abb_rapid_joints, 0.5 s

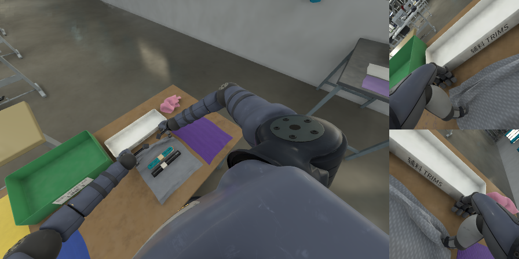R joints 62 34 -111 75 19 -32 85, 584 -195 16, 2 0 -100, 99 14 2, 57, tips 15 9 125, 21 81 125, 4 81 125, -12 81 121, -28 83 110. L joints 44 16 -85 74 8 -63 88, 552 52 15, 2 0 -100, -99 -14 -2, 56, tips 15 -10 124, 21 -81 125, 4 -81 125, -13 -81 122, -27 -84 109. Torso joints 851. Base. Head -40 56. Camera 104 -45 750, 43 -36 -83, -64 -77 0
T_ROB_R: MoveAbsJ [62.0,34.3,-110.6,74.7,19.5,-31.6,85.0], vmax, fine, tool0;
T_ROB_R: g_MoveTo 56.9;
T_ROB_R: Set_thumb [14.8,8.7,124.5];
T_ROB_R: Set_index [21.1,80.8,125.3];
T_ROB_R: Set_middle [4.2,80.6,125.4];
T_ROB_R: Set_ring [-12.4,81.1,121.5];
T_ROB_R: Set_little [-27.5,83.4,109.6];
T_ROB_L: MoveAbsJ [44.4,16.5,-85.2,73.8,8.1,-63.3,87.5], vmax, fine, tool0;
T_ROB_L: g_MoveTo 55.8;
T_ROB_L: Set_thumb [15.0,-10.0,124.3];
T_ROB_L: Set_index [21.0,-80.8,125.4];
T_ROB_L: Set_middle [4.0,-80.7,125.3];
T_ROB_L: Set_ring [-12.7,-81.1,121.5];
T_ROB_L: Set_little [-27.3,-83.9,109.4];
Set_torso [850.5];
Set_base [0.0,0.0,0.0];
Set_head [-39.8,55.9];

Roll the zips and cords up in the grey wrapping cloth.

T_ROB_R: MoveAbsJ [61.8,33.8,-110.5,73.6,19.4,-31.1,84.9], vmax, fine, tool0;
T_ROB_R: g_MoveTo 59.0;
T_ROB_R: Set_thumb [15.3,9.5,124.4];
T_ROB_R: Set_index [21.0,83.6,125.3];
T_ROB_R: Set_middle [4.3,83.4,125.4];
T_ROB_R: Set_ring [-12.3,83.9,121.5];
T_ROB_R: Set_little [-27.5,86.0,109.6];
T_ROB_L: MoveAbsJ [44.5,16.1,-85.1,72.8,8.1,-62.7,87.3], vmax, fine, tool0;
T_ROB_L: g_MoveTo 60.2;
T_ROB_L: Set_thumb [15.0,-8.9,124.3];
T_ROB_L: Set_index [21.0,-83.6,125.4];
T_ROB_L: Set_middle [4.1,-83.5,125.3];
T_ROB_L: Set_ring [-12.6,-83.9,121.5];
T_ROB_L: Set_little [-27.2,-85.5,109.4];
